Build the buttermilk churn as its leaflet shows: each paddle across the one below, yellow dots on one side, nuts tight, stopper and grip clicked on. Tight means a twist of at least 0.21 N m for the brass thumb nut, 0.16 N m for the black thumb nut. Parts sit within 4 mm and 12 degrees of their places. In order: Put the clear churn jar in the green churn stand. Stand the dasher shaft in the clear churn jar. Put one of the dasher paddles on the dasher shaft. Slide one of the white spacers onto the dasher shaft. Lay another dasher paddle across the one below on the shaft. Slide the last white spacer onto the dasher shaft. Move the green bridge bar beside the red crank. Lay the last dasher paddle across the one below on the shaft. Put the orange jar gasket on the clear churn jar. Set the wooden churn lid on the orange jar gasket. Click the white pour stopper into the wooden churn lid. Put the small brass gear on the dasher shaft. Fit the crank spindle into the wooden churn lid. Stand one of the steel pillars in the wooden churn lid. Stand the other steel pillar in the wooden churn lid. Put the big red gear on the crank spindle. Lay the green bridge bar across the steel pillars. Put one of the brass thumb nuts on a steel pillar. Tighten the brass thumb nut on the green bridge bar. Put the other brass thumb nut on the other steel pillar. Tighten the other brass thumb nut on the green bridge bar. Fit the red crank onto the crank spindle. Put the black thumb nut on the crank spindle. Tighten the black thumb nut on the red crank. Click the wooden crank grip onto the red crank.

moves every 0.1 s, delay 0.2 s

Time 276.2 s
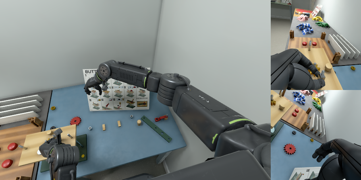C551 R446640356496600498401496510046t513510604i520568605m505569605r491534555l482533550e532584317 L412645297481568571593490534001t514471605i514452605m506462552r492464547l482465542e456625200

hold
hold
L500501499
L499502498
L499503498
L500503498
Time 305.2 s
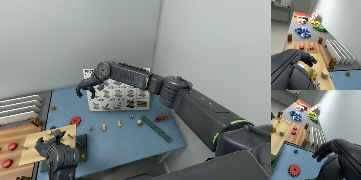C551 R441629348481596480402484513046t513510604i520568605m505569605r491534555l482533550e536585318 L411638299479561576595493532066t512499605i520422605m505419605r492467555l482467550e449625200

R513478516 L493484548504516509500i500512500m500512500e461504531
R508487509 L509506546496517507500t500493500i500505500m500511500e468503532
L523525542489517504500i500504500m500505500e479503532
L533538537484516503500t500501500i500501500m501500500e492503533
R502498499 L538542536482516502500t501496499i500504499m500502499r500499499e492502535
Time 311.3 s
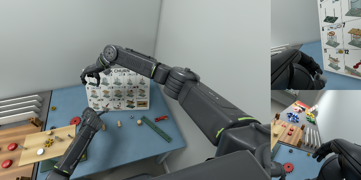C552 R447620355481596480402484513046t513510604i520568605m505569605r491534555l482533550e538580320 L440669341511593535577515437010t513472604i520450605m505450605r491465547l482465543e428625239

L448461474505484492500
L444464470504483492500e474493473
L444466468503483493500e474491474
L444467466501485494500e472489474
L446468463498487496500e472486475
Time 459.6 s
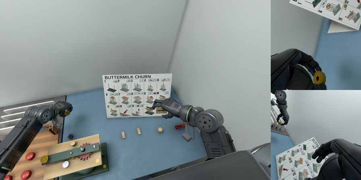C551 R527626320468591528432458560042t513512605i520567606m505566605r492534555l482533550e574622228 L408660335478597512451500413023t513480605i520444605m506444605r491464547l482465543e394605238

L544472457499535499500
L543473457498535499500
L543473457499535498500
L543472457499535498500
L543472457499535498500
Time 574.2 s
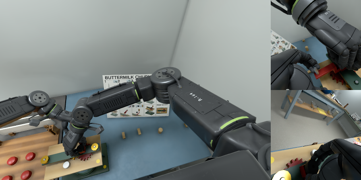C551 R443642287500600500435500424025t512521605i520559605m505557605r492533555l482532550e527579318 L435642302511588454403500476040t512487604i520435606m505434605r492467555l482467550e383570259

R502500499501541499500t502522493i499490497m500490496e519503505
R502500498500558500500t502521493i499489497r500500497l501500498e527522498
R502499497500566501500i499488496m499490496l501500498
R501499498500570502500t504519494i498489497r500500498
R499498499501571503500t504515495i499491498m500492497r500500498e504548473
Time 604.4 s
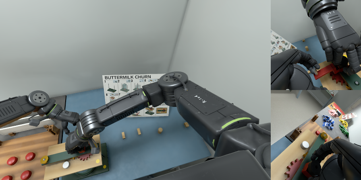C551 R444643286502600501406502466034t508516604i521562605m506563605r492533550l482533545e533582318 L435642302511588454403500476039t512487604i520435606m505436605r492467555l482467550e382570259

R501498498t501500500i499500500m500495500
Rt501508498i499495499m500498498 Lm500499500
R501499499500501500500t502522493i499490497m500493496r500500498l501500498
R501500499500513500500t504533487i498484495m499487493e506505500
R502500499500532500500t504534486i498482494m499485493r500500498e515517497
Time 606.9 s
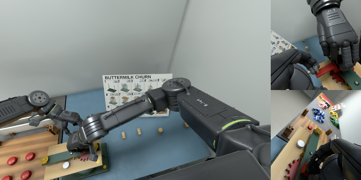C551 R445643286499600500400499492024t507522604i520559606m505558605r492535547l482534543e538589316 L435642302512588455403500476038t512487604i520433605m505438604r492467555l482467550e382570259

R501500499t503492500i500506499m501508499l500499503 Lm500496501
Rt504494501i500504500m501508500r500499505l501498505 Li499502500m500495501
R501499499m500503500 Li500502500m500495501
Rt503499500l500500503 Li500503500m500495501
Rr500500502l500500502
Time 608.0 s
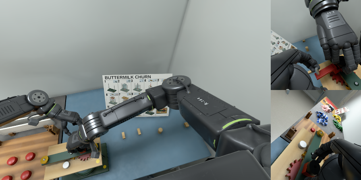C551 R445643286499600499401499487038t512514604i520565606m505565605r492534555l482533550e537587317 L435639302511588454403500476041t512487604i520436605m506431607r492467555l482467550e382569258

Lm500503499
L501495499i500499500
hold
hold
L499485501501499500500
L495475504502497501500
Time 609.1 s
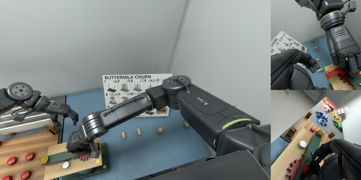C551 R445643286499600499401499487038t512514605i520565606m505565605r492534555l482533550e537587317 L426630309515594470408502461040t512487604i520435605m506434605r492467555l482467550e377563250

L450521533524474505500
L457519529522477504500
L465515523518481504500
L479509514512488503500
hold
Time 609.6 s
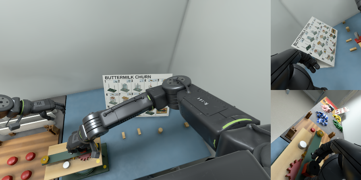C551 R445643286499600499401499487038t512514605i520565606m505565605r492534555l482533550e538587317 L408638323515599504424514436040t513487604i520435605m506434605r492467555l482467550e375566242

L498501502
hold
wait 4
L502499499
hold
hold
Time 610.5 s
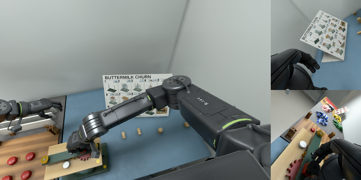C551 R445643286499600499401499487038t512514605i520565606m505565605r492534555l482533550e538587317 L403640326512598512429517431040t513487604i520435605m506434605r492467555l482467550e375568240

Re501507496 L502499499
Re506523488
Re509537478
Re510545471
R502500499501500500500e507546465
Re504545461
Re501538462
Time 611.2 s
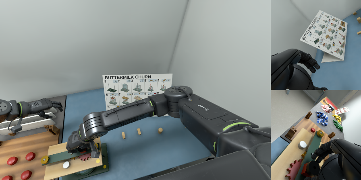C551 R445643286499600499401499487038t512514605i520565606m505565605r492534555l482533550e541601308 L404640326512598512429517432040t513487604i520435605m506434605r492467555l482467550e375568240

hold
hold
hold
hold
hold
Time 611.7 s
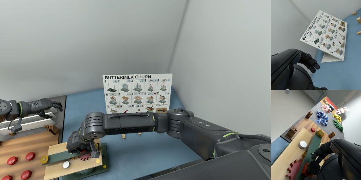C551 R445643286500600500401500487038t512514605i520565606m505565605r492534555l482533550e541610299 L404640326512598512429517432040t513487604i520435605m506434605r492467555l482467550e375568241

hold
R502483499e497490511
R504469501500501501500i499499500m500499500e499480522
R513473510501507505500e515485519
R524490520501515509500
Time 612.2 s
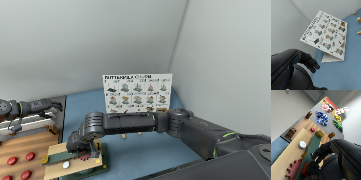C551 R445640286500600500401500487038t512514605i520565606m505565605r492534555l482533550e541610299 L404640326512598512429517432040t513487604i520435605m506434605r492467555l482467550e375568240

R535511530502523513500
R541523535502528516500
R545530537503530517500
R546532537503530518500
R548533535504531515500
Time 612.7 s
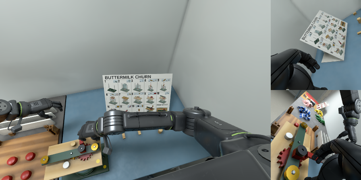C551 R457641298482598505403482517037t512514605i519564606m505564605r492534555l482533550e562612297 L404640326512598512429517432040t513487604i520435605m506434605r492467555l482467550e375567240

R550534533503531512500
R553535530503531507500
R556535528502531504500
R558534526502531501500
R559534524501532500500
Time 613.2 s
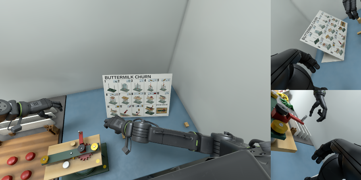C551 R477654313472594519424466555037t512514605i519564606m505564605r492534555l482533550e581618274 L403640326512598512429517432040t513487604i520435605m506434605r492467555l482467550e375568240

R560534521501532499500
R561534518500532498500e504505453
R562534515495531497500
R563533512490530496500
R563532509486530496500
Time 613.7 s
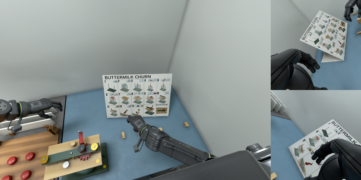C551 R501668322483594528454467583037t512514605i519564606m505564605r492534555l482533550e585620255 L403640326512598512429517432040t513487604i520435605m506434605r492467555l482467550e375568241

R564532507484530495500
R564531505483529495500
R562530504483528496500e504497497
R555526502486525496500e503498500
R545521502489521497500
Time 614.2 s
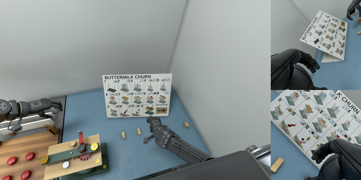C551 R527681325496599510492489599037t512514605i519564606m505564605r492534555l482533550e587620249 L403640326512598512429517432040t513487604i520435605m506434605r492467555l482467550e375568241

R529513501493513497500
R515507500
R506502499498502499500
hold
hold
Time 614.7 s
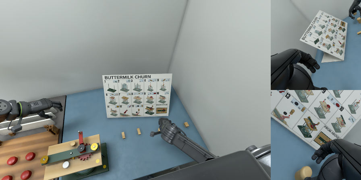C551 R539687325500600500510500599037t512514605i519564606m505564605r492534555l482533550e588619250 L403640326512598512429517431040t513487604i520435605m506434605r492467555l482467550e375568241

hold
R500508499
R500516498
R500520498
R500520499
R500518499
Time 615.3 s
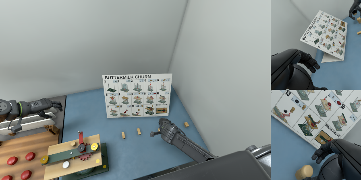C551 R539689325500600500510500599037t512514605i519564606m505564605r492534555l482533550e587620250 L403640326512598512429517431040t513487604i520435605m506434605r492467555l482467550e375568241

R500517499t500503500i500497500m500498500
R501512499501501500500t500505500i500494500m500495500
hold
Rt500505500i500494500m500495500
R501500499500500500500t500504500i500494500m500495500
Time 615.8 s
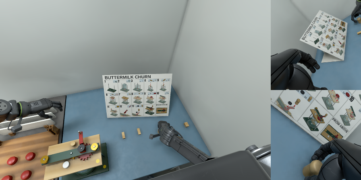C551 R539697325500600500511500599031t512517605i519560606m505561605r492534555l482533550e583622250 L403640326512598512429517431040t513487604i520435605m506434605r492467555l482467550e375568241

Rt500504500i500494500m500495500
Rt500505500i500494500m500495500
Rt500505500i500494500m500495500
Rt500500499i500494500m500499500
Rt500505499i500497499m500498499
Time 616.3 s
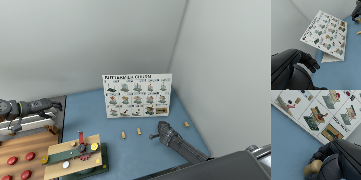C551 R539697325500600500511500599019t513522605i520552606m505554605r492534555l482533550e583622250 L403640326512598512429517431040t513487604i520435605m506434605r492467555l482467550e375568241

Rt501511497i499496498m500496498r500500498l501500498
Rt502516495i499495497m500495497
R501499499t502515496r500500498
R501494499i499493497m499493497r500500498l501500498
R501488499t501513497i499492498r500500498
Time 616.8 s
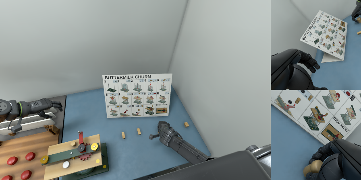C551 R539697325500600500511500599016t513523604i520551606m506553605r492534554l482533549e583622250 L403640326512598512429517432040t513487604i520435605m506434605r492467555l482467550e375568241

R501480499r500500498l500500498
R500476499
R501480499t501514496m500493498r500500498l500500498
hold
hold
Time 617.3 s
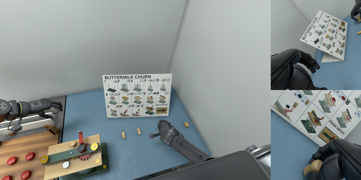C551 R539690325500600500511500599015t513524605i521550606m505553605r492534551l482533546e586620249 L403640326512598512429517432040t513487604i520435605m506434605r492467555l482467550e375568241

Rr500501498l500501498
hold
hold
R482487496500491500500e504498507
R464475492500483500500r499501499l500501499e505497512
R450464488500476501500
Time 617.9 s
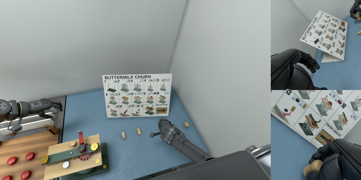C551 R539689325500600500511500599015t513524604i521550606m505553605r492535548l482534543e586620249 L403640326512598512429517432040t513487604i520435605m506434605r492467555l482467550e375568241

R446462486500474501500
R445461486499473502500
R445461486499473501500
R445461486499473501500
R445460486500473501500
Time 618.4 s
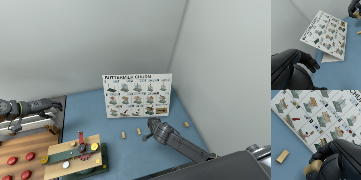C551 R518675321499600500477500597015t513524604i521550606m505553605r491536547l482535543e586620256 L403640326512598512429517431040t513487604i520435605m506434605r492467555l482467550e375568241

R445460486500472502500
R445460486499472502500
R445461486499472502500e473502537
R445461486499473501500e468501539
R445460486499473502500
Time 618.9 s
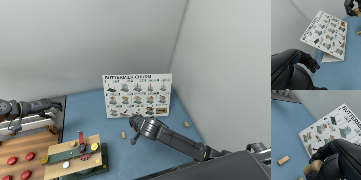C551 R495658315499600499442500581015t513524604i521550606m505553605r491536547l482535543e578621268 L403640326512598512429517431040t513487604i520435605m506434605r492467555l482467550e375568241

R444460486499473502500
R444460486500473502500e457491543
R444460485500473502500e458480554
R445459486500473501500e459467563
R446460486499473501500e458457566
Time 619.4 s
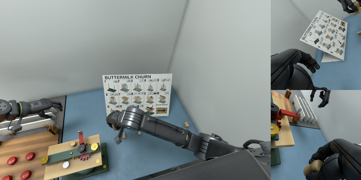C551 R472642310498600498416499554015t513524604i521550606m505553605r491536547l482535543e562619286 L403640326512598512429517431040t513487604i520435605m506434605r492467555l482467550e375568240

R446460487499473501500e455449562
R447461486499473502500e453444555
R451468487499475501500e455448542
R458478489499479501500e460462525
R472497492499486501500i498492497e473482508
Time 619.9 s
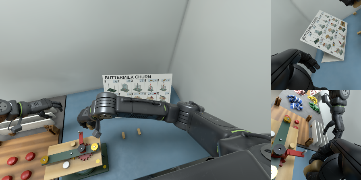C551 R449627304498600497402498517015t513524604i521550606m505553605r491536547l482535543e543599310 L403640326512599512429517431040t513487604i520435605m506434605r492467555l482467550e375568240

R485511495
R496515498
hold
hold
hold
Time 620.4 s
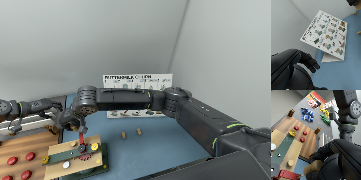C551 R439627302498600496400498502015t513524604i520550605m505553605r491536547l482535543e537596311 L404640326512598512429517431040t513487604i520435605m506434605r492467555l482467550e375568240

hold
hold
hold
hold
hold
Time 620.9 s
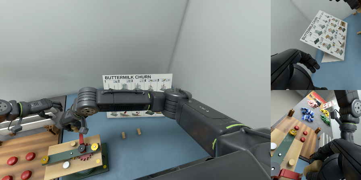C551 R439628302497600496400497502015t513524604i520550605m505553605r491536547l482535543e537596311 L404640326512598512429517431040t513487604i520435605m506434605r492467555l482467550e375568240

hold
R501503500
R500508500499500499500
R500511500
R500511500499499498500
R501508500
R501506499
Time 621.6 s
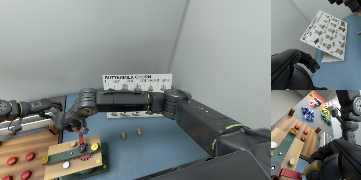C551 R439630302498600495400498502015t513524604i520550605m505553605r491536547l482535543e537597310 L404640326512598512429517431040t513487604i520435605m506434605r492467555l482467550e375568240

R502506499
R502506499
R502505499
hold
hold
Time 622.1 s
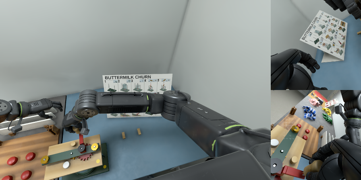C551 R439633302499600495400499501015t513524604i520550605m505553605r491536547l482535543e537598310 L404640326512598512429517432040t513487604i520435605m506434605r492467555l482467550e375568240

hold
R501504498t501517495i498491497m500492497
R502509498502500501500t501523491i497488495m500489495
R502512498t502524491
R502512498502500501500t502524491i498487495m500488495
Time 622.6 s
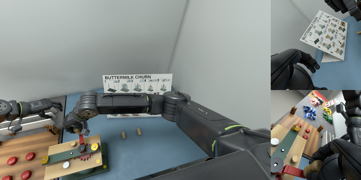C551 R439635302499600495400499501015t513524604i520549605m505553605r491536547l482535543e537599309 L404640326512598512429517431040t513487604i520435605m506434605r492467555l482467550e375568240

R502510499
R501509499
R501507499
R501507499
hold
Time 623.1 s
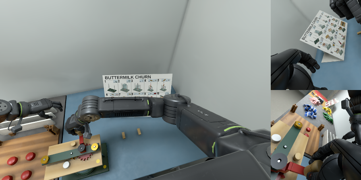C551 R439639302499600497400499501014t511524604i520548605m507553605r491536547l482535543e537600308 L404640326512598512429517431040t513487604i520435605m506434605r492467555l482467550e375568240

R502504498
Rt505524491
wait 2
R502499498
R502495498501499500500
R503493497502500501500
R504492496503500501500t506524491m498487494
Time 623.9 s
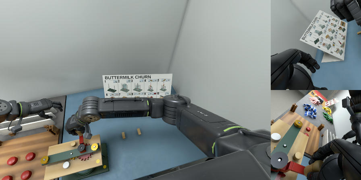C551 R439640302499600497400499501014t511524604i520548605m507553605r491536547l482535543e537600308 L404640326512598512429517431040t513487604i520435605m506434605r492467555l482467550e375568240

R506493495504500502500
R506494494505500502500
R505496495504500502500
hold
hold
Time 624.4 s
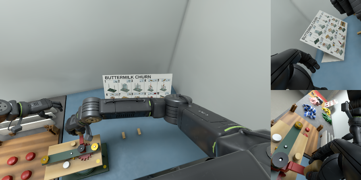C551 R440638301497600501400497501014t513524604i521549605m506553605r491536547l482535543e539601308 L404640326512598512429517432040t513487604i520435605m506434605r492467555l482467550e375568240

hold
R502500499498500500500
R502501499497500501500t503519494i497490496m499491496
R502501499497500501500t501507499i499497499m500497499
Rt500499500i500501500m500501500
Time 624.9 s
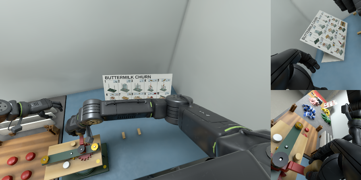C551 R440637300496600502400496501014t514524604i521549605m505552605r491536547l482535543e540601308 L404640326512598512429517431040t513487604i520435605m506434605r492467555l482467550e375568240

Rt500499500i501501500
Rt501499500i500502500m500502500
Rt501498500i500502500m500502500
Rt501495500i500507500m500506500r500500501l500500501
Rt500493500i500511500m500508500r500499504l501498502
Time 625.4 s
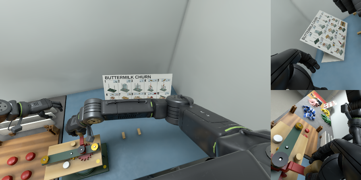C551 R440638300495600500400495501019t514521605i520551606m505555605r491536547l482535543e540601308 L404640326512598512429517431040t513487604i520435605m506434605r492467555l482467550e375568240

Rt499496500m500506500r500499503l500499503
Rr500499506l501498504
Rl500499505
Rr500499504
Ri499500500r500500502
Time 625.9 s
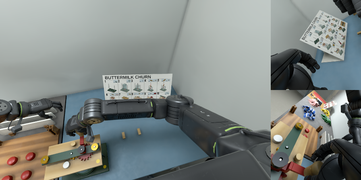C551 R440638300495600500400495501034t513516605i521562606m505562605r491534553l482533547e540601308 L404640326512598512429517431040t513487604i520435605m506434605r492467555l482467550e375568240

R501493499t500496500i499504500m500504500
R502483499t500494500i500506500m500506500
R502473499
R502468500
R501467500
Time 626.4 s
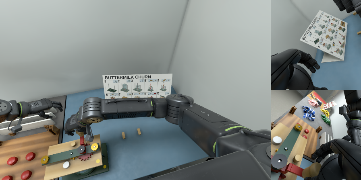C551 R441633300495600500400495501043t513511605i520567606m505567605r491534555l482532550e540600309 L404640326512598512429517432040t513487604i520435605m506434605r492467555l482467550e375568240

R501470499
R501476499
hold
hold
hold
